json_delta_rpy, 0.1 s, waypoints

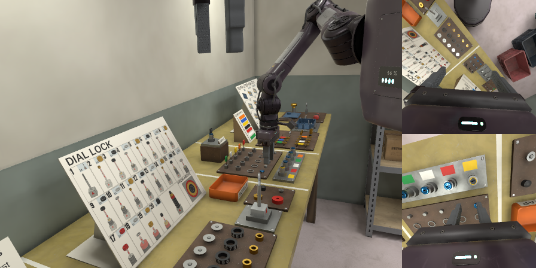R 120 -532 53, 0 -1 -100, 76 64 -1, 36. L 512 -6 475, 0 0 -100, 0 100 0, 110. Base. Camera 674 413 471, -28 -92 -27, -95 31 -6

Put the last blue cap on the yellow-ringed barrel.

{"right": {"position": {"x": 25.3, "y": -4.0, "z": -13.8}, "rotation": {"roll": -0.1, "pitch": -0.2, "yaw": -10.1}}, "left": {"position": {"x": -0.3, "y": -0.2, "z": 0.2}, "rotation": {"roll": -0.1, "pitch": -0.1, "yaw": 0.0}}, "base": {"forward": -0.1, "left": 0.4, "turn_left": 0.0}}
